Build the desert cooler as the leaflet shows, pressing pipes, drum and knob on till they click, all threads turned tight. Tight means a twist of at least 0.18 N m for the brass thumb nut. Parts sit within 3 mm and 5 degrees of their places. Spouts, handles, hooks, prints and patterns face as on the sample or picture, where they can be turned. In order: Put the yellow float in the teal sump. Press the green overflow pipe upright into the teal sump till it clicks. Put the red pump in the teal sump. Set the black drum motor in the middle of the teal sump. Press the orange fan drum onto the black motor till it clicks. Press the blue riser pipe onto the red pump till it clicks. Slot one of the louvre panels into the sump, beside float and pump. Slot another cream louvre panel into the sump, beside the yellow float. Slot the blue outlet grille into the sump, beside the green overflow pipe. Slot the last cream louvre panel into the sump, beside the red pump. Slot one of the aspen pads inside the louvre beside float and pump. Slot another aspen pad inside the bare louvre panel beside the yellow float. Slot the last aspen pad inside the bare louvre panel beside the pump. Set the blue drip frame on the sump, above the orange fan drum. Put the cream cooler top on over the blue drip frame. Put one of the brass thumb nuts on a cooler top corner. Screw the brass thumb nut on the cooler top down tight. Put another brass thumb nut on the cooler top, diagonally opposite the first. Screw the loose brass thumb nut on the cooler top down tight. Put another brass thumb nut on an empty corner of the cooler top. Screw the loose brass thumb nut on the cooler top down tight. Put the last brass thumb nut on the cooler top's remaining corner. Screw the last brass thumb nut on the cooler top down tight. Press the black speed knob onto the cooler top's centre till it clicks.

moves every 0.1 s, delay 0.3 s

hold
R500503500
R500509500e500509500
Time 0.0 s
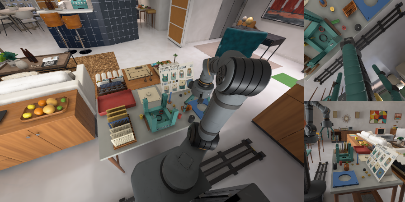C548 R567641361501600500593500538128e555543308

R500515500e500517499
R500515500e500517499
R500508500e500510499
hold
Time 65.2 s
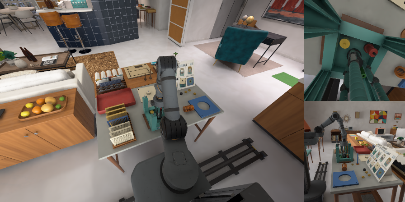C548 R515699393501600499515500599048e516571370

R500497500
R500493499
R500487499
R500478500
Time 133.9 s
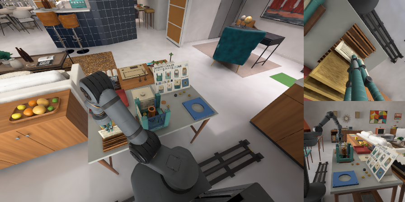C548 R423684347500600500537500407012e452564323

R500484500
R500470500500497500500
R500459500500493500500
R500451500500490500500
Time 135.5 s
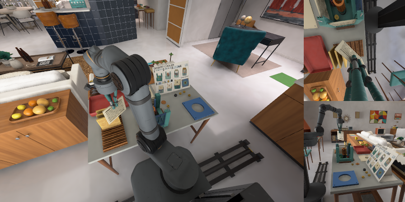C548 R448626359499600500586501448011e488545315

R549490524500486500500
R548490524500486500500
R549489524500486499500
R549489525500486499500
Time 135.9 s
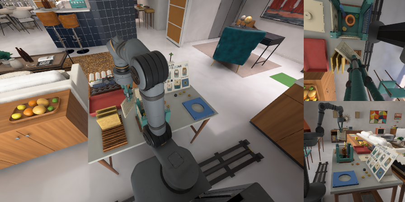C548 R470622369499600500595501468011e500544318

R548490525500486500500
R548491524500486500500
R549491524501485499500
R548494524501484499500
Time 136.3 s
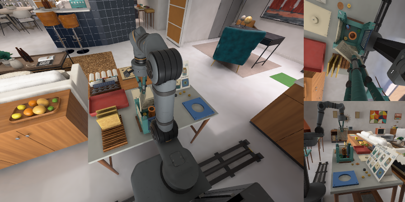C548 R491617380499600499599501489011e510544324

R548500524501483499500
R545512523500482500500
R539522520500481500500
R524529512501484500500
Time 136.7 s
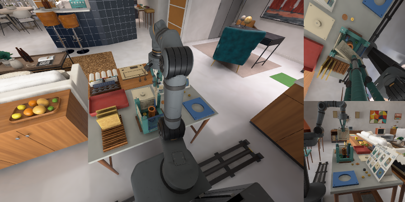C548 R512615390500600500599500512011e520545332

R509531505501489500500
R501524501501494499500
R499514500
R500506499
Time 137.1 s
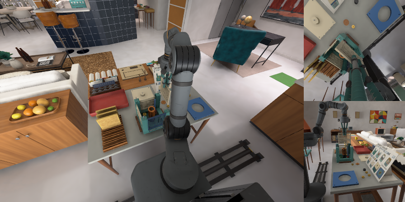C548 R524626396499600499594501535011e526547338

R500501499
hold
hold
hold
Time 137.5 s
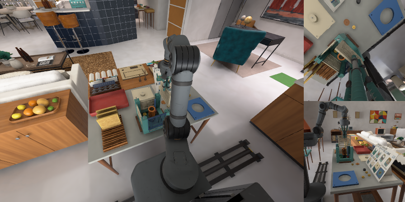C548 R524630396500600500593500537011e526547338

R500505499
R500509498
R500509499501501500500
R500507500
R500508500500500500500
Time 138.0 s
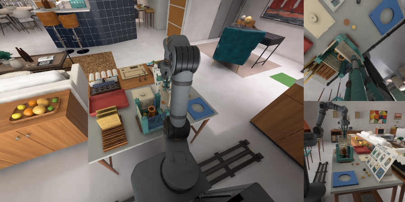C548 R524632396500600499593500537011e526547338

R500509500
hold
R500501500
hold
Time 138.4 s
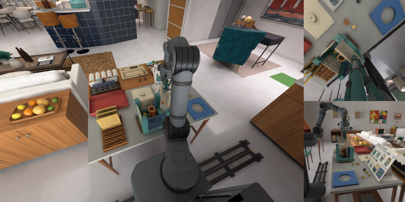C548 R524636396500600500593500536011e525547339

hold
R500505500
R500513500
R500523500
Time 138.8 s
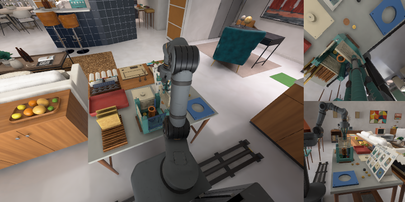C548 R524636396500600500593500536011e525547339

R501531500
R501536500
R501537501
R501538500
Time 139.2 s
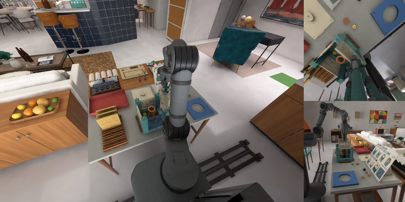C548 R524644396500600500593500536011e525549342

R501538500
R501533501
R501526501
R501519500
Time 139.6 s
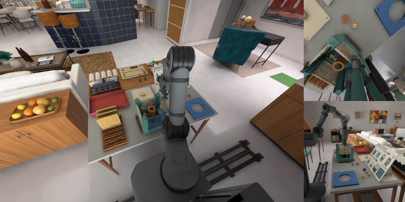C548 R524661396500600500593500537011e525553349

R502514500
R502510500
R501508501
hold
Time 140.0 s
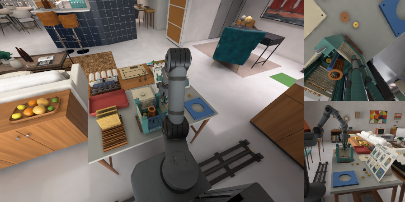C548 R524672396500600500593500537011e525556355

hold
R502501500500501500522
R502500500
hold
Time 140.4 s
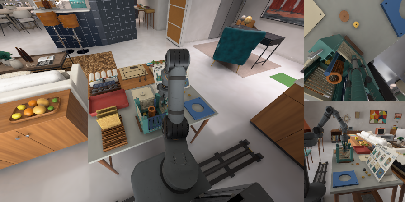C548 R524675396500600500593500537011e524557356

R500498501
R499495500
R499492500
R500487500
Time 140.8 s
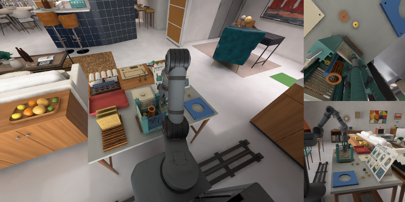C548 R524675396500600500593500536029e524557356

R500483500
R500485500
R500491500
R500496500
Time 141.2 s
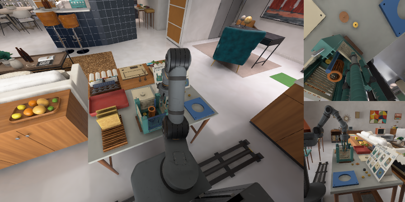C548 R524670396500600500593500536033e525555353

hold
hold
hold
R500498501
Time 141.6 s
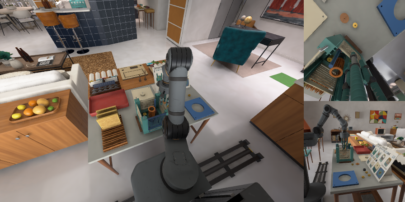C548 R524666396500600500593500536033e525554351

R500492501e499492501
R500487500e499486501
R500487499e500486502
R500493499e501493501
hold
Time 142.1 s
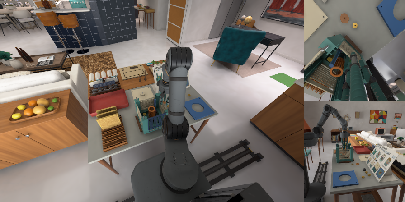C548 R524666396500600500593500536033e524553351

hold
R495495499500503500508
R489491497500507500500
R475491493500513499500
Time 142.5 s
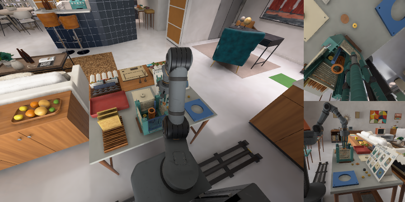C548 R524667396500600500593500536033e525554351

R462494489499519500500
R452496487500521500500
R449499485500521500500
R448501485500521500500
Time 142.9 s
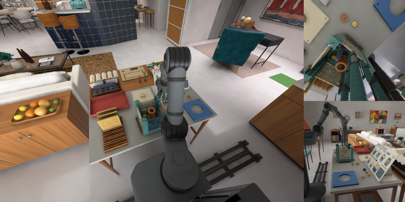C548 R516663394500600500598500522041e518552348

R448502485500521500500
R448503485499521500500
R448503485499521500500
R448502485500521500500
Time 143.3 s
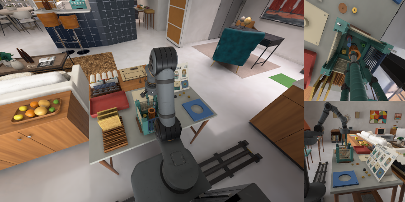C548 R494663388500600500599500490041e503551343

R448502485501520501500
R448502485500520501500
R448502486500521500500
R449503486500521500500
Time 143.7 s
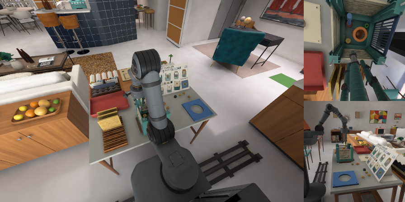C548 R471664381501600500591499459041e489553339

R449503485500520501500
R449503485500520501500
R448502486501521501500
R449502486501520500500
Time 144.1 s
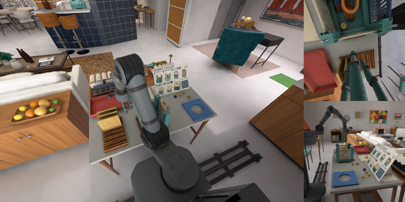C548 R449665374501600499574499433041e474557336

R451503486500519500500
R460507489500516501500
R472511493500511501500
R486512497500506501500
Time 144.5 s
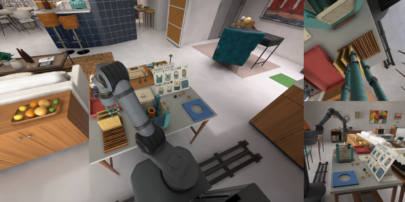C548 R426666368501600500550499414041e459563332

R496511499
R500506500
hold
hold
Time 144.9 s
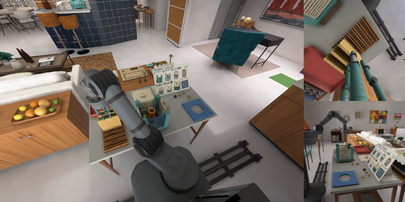C548 R416671365501600499537499407041e453568332

R500505501501500501500
R501512502
R501518502
R500519502
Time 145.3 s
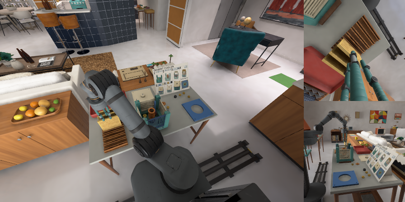C548 R415672365500600500537500407041e453568332

R500516500
R500511500
hold
R500501500
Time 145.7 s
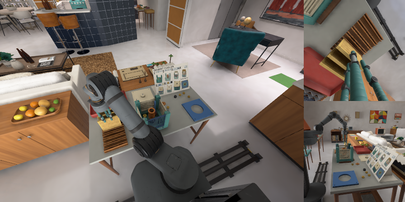C548 R416680366500600500537500407041e451571334

R500500500
hold
R500500500500500500476
hold
hold
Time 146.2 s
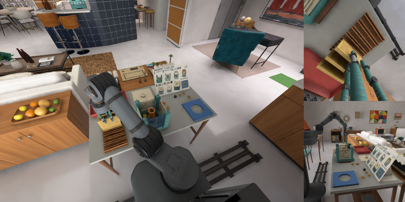C548 R416682366500600500537500407041e451572334

hold
hold
hold
hold
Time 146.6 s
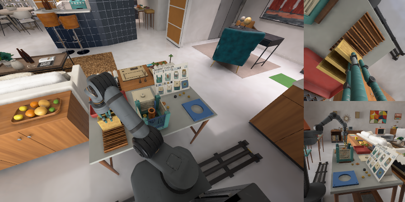C548 R416682366500600500537500407022e451572334

R500500500500500500495
R500498500
R500493500
R500485500
R500472500
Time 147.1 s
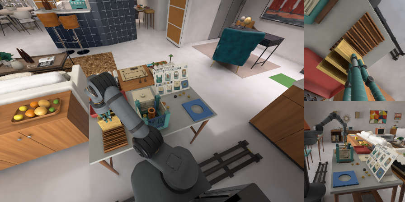C548 R416682366500600500537500407020e451572334

R500460500
R501451499
R501447499
R500445499
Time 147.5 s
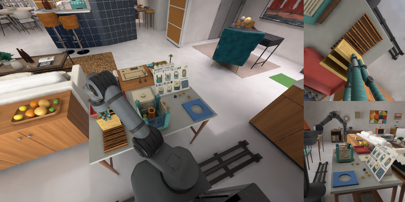C548 R416673366499600500537501407020e454566331

R500446499500499500500
R504447502500495500500
R509450505500489499500
R517461509499480499500
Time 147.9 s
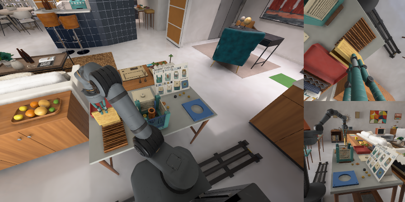C548 R416649366499600501537501407020e460559327

R524474513499472500500
R527484516500468500500
R528491516500467500500
R527495515500467499500
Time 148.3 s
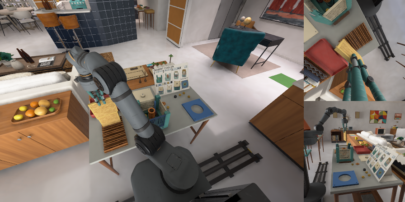C548 R421630369500600501557501418020e467556329

R527496515500467499500
R527495515500468500500
R527494515500467500500
R527494516500467499500
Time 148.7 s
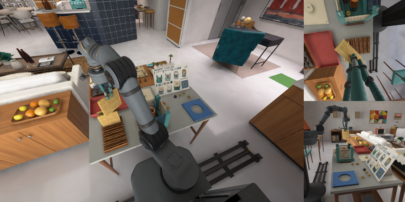C548 R433626375500600501589501455020e475554333

R527495516500467499500
R527496515500467500500
R527495515500467500500
R527494515500468500500
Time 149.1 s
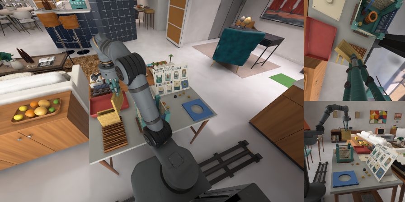C548 R445623382500600500600500503020e483553337

R527495515500468500500
R526495516500467500500
R527494516500467499500
R527495515500467499500
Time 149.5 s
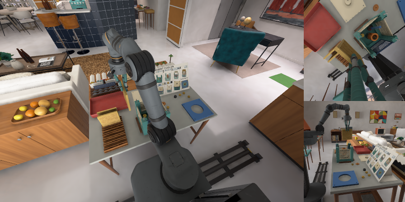C548 R457621389500600500586500551020e491553340

R527495515500467500500
R527495515500467500500
R527495516501467500500
R526495515500467500500
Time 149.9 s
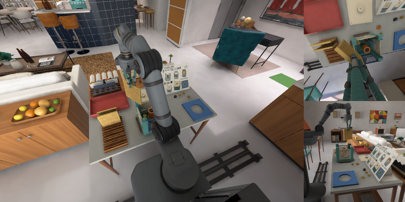C548 R469619396500600500551500586020e498554345

R526496515500468500500
R527502516501468500500
R525508515501469499500
R518518510500478499500
